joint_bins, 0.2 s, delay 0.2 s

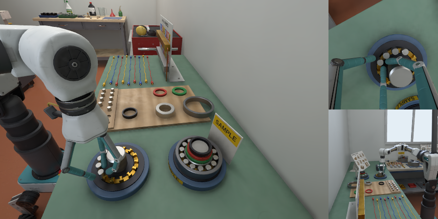R joints 122 67 -117 119 97 -83 8, 520 -349 902, 0 0 -100, 75 66 0, 22, tips 0 -28 199, 10 7 199, -11 7 200. Torso joints 284. Base. Camera 657 -576 1270, 5 80 -60, 100 -4 3

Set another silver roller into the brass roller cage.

135 127 133 127 136 119 128 28 128 128 128 128 128 128 128 128 128 128 128 128 128
